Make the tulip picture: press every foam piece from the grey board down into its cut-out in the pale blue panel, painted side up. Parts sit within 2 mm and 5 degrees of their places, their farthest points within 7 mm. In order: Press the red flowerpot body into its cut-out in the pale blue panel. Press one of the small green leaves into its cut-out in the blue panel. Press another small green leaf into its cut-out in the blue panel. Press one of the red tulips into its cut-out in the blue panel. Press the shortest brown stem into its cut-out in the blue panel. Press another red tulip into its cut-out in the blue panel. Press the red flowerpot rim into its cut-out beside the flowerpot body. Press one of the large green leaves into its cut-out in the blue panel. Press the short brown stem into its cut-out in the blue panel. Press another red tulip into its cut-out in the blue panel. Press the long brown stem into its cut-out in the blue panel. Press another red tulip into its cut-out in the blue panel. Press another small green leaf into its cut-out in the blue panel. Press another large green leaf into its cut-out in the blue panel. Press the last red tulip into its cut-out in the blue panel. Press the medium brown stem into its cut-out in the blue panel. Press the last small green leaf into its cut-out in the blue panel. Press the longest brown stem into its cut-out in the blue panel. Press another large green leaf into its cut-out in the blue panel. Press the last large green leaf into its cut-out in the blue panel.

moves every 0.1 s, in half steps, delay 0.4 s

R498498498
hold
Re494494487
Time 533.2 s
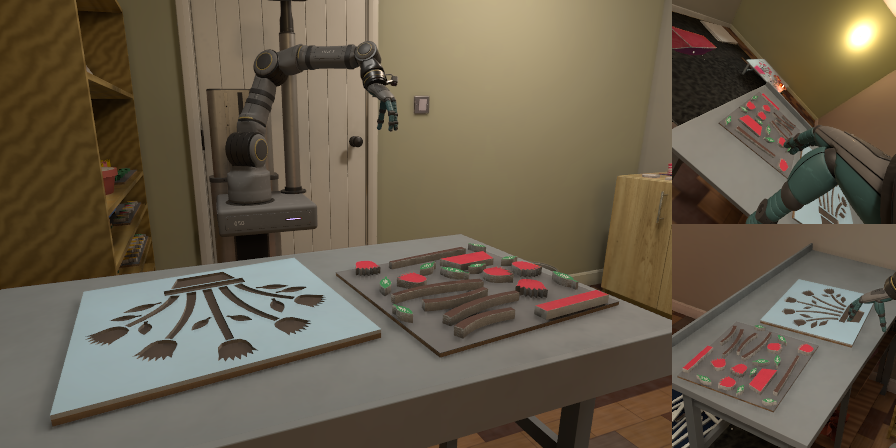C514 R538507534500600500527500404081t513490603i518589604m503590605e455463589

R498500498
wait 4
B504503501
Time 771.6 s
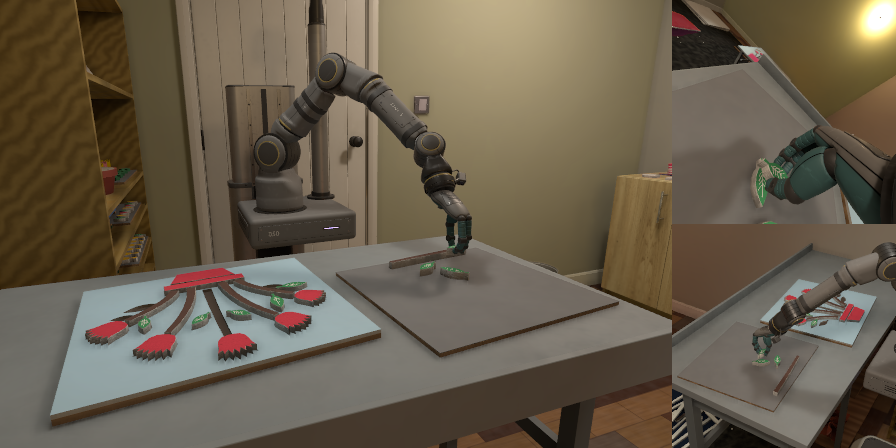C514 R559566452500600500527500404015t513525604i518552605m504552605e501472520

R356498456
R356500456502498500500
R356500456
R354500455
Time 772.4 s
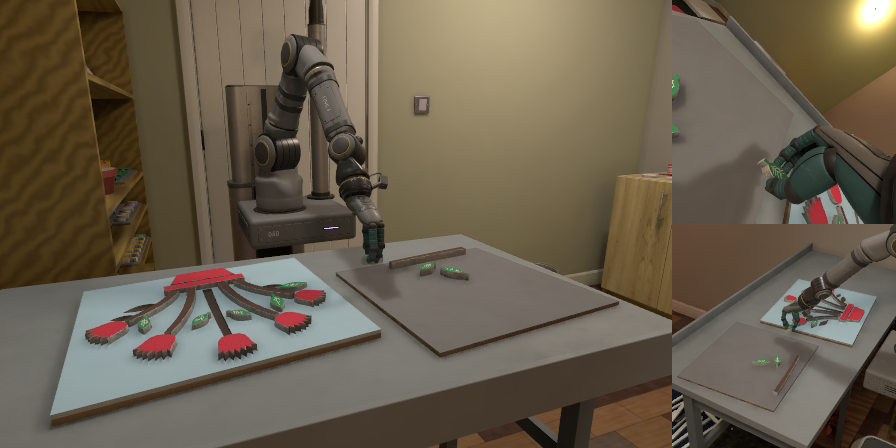C514 R514566438500600501528501404015t513525604i518552605m504552605e479464513

R352498453
R352496453498498500500
R352496453
R352496455
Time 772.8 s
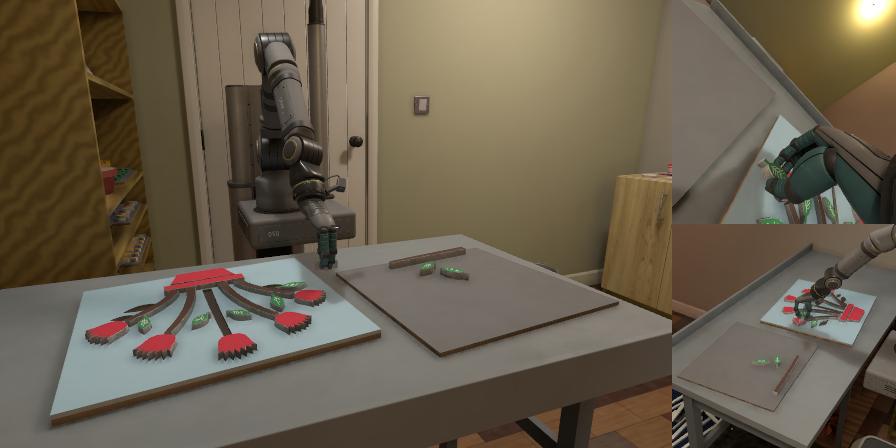C514 R492566431500600501529501404015t513525604i518552605m504552605e462465508

R352496455
R352498455
R352498455
R354500457
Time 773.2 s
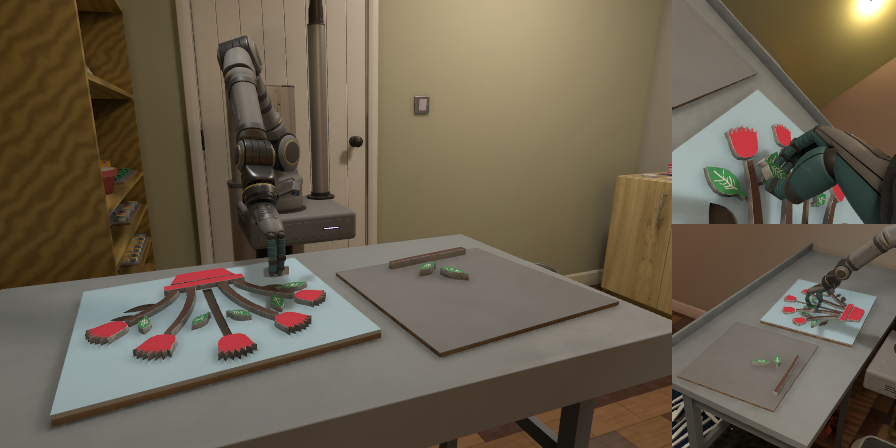C514 R470566424500600501530501404015t513525604i518552605m504552605e441470507

R354502457
R356508458e425586499
R365520460500498500500e436592493
R379532465e450590486
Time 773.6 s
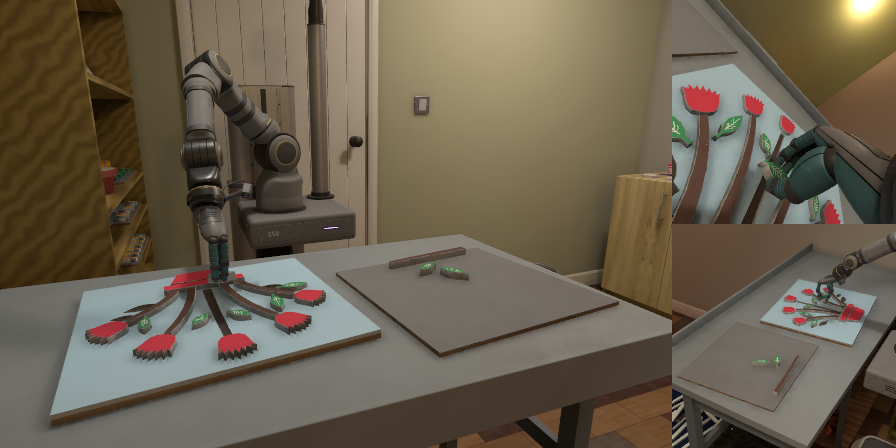C514 R447565417500600501530501405015t513525604i518552605m504552605e425480508

R408540473e469574483
R439542481
R468530489
R487518495
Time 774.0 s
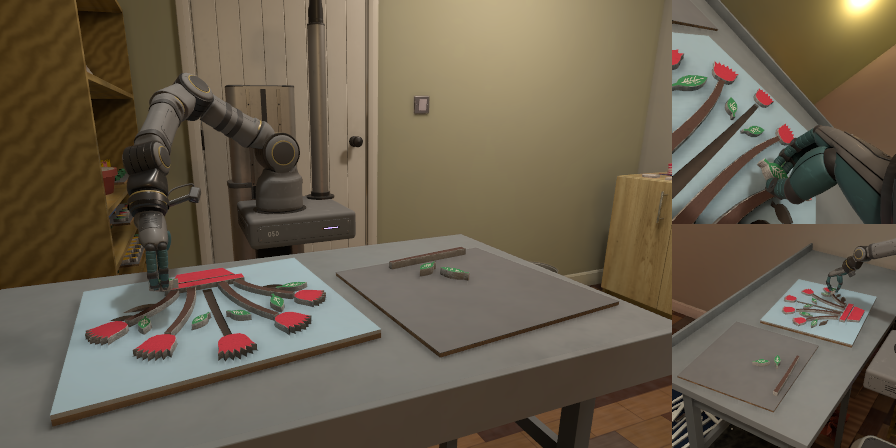C514 R425567411500600501530501405015t513525604i518552605m504552605e414493507

hold
hold
hold
hold
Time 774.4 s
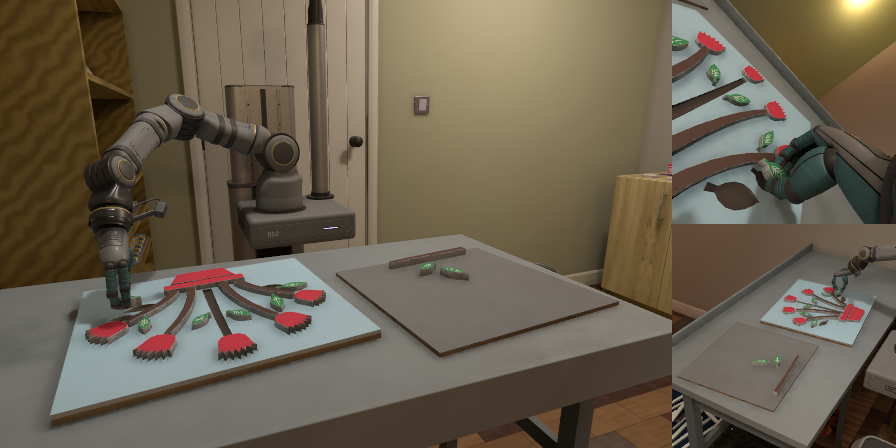C514 R415573408500600501531501405015t513525604i518552605m504552605e412500505

hold
hold
hold
R504500501
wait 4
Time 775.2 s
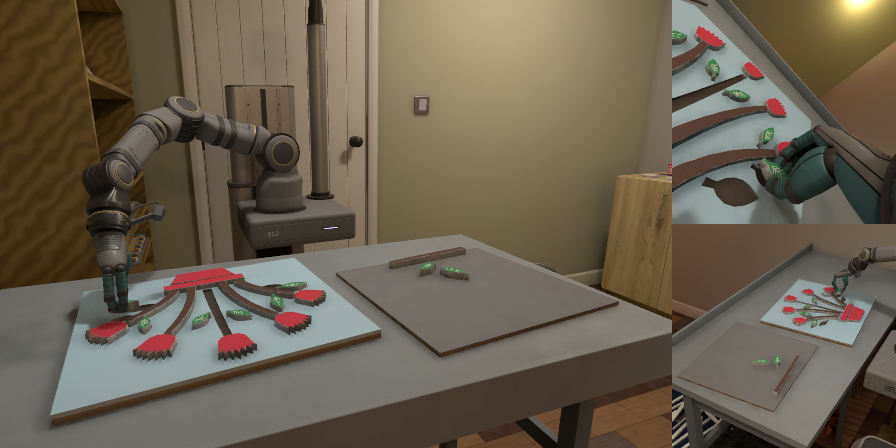C514 R415573408500600500530500405015t513525604i518552605m504552605e412500505

R500504498500502500500
R500510498500504500500
R500514498
R500516498
R502514500
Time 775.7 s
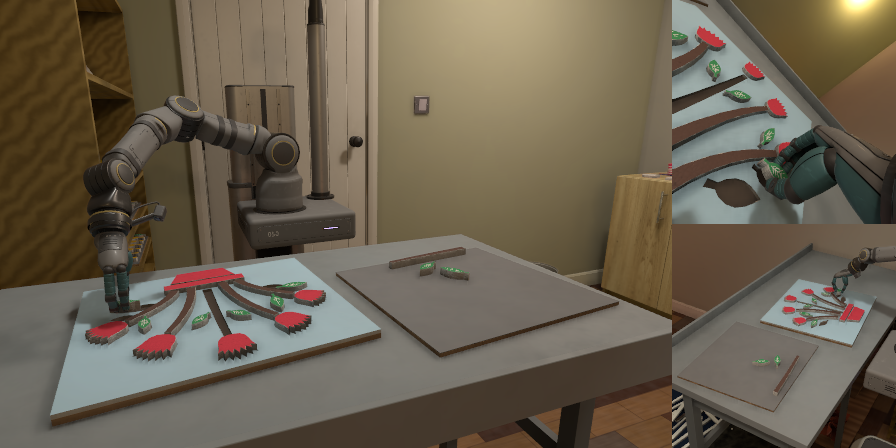C514 R415573408500600500530500405015t513525604i518552605m504552605e412500505

R500512500
R500508500
hold
hold
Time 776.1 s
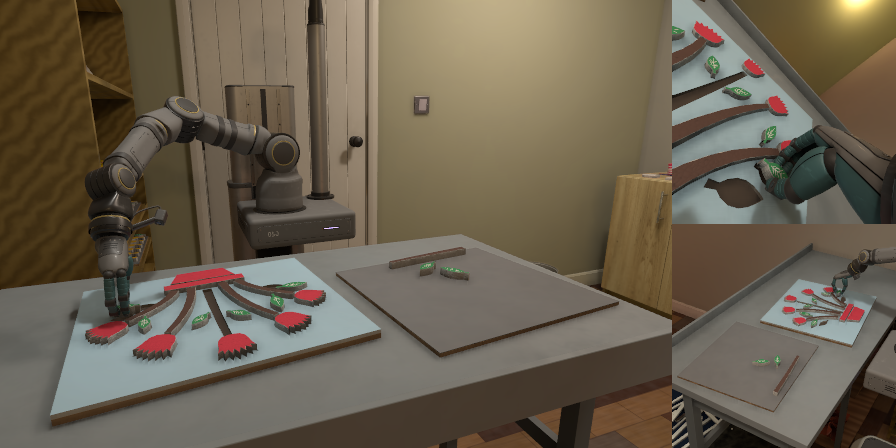C514 R415576408500600501529500404015t513525604i518552605m504552605e412501504

hold
hold
Rt501501500i500499500
R502500498t500499500i500499500
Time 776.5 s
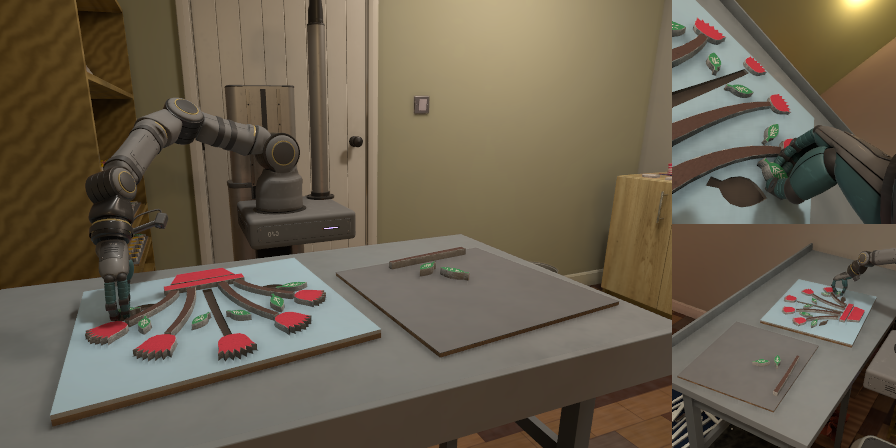C514 R415577408500600500529500404015t513525604i518552605m504552605e412501504

Ri500501500m500501500
Rt500498500i500502500m500502500
Rt500498500i500503500m500503500
Rt500498500i500503500m500503500
Ri500503500
Rm500502500
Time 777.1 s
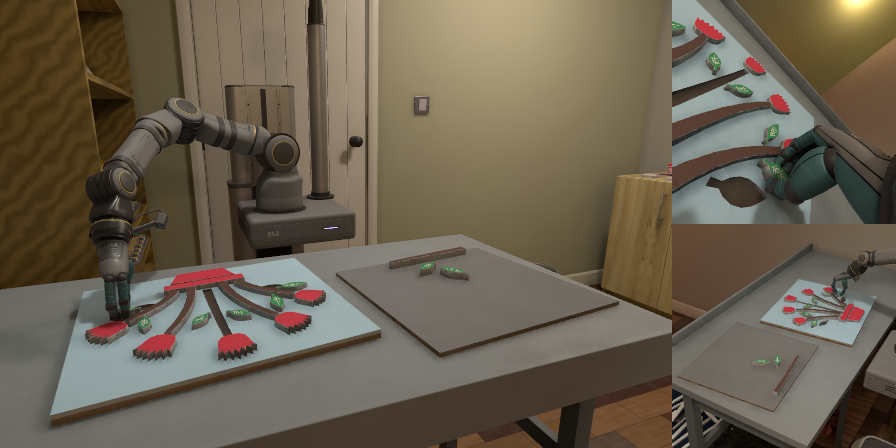C514 R415577407500600500529500404016t513524605i518553605m504553605e412501504

hold
R500498498
R500494498
R500488498
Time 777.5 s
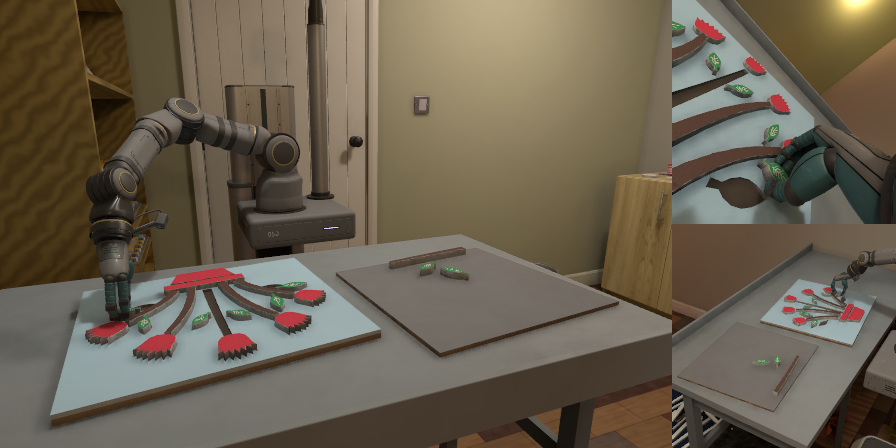C514 R415577407500600500529500404022t512522605i518557605m504557605e412501504

R500482500
R500476502
R500478508
R498482518
R497490522
R495498523
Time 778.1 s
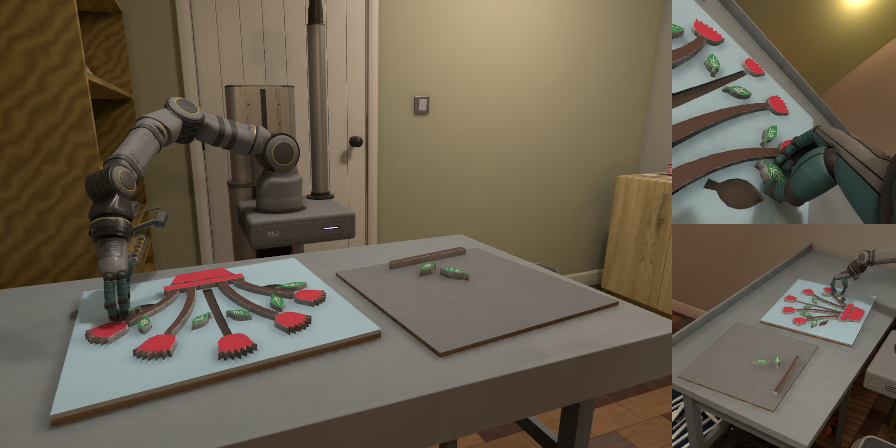C514 R415575407500600500529500404022t512522605i518557605m504557605e412500504

R496506518
R498512512
R499516506
R500520502
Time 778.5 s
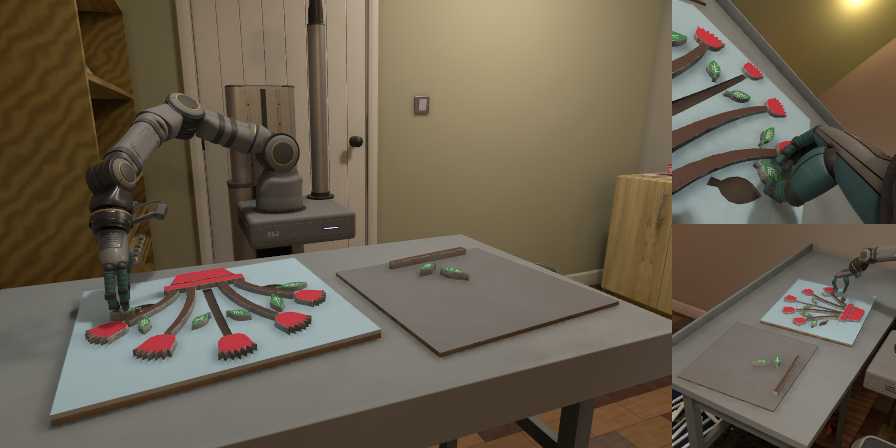C514 R415572410500600500529500404022t512522605i518557605m504557605e412498507

R500522502
R502524502500500500500
R502522502
R504520503
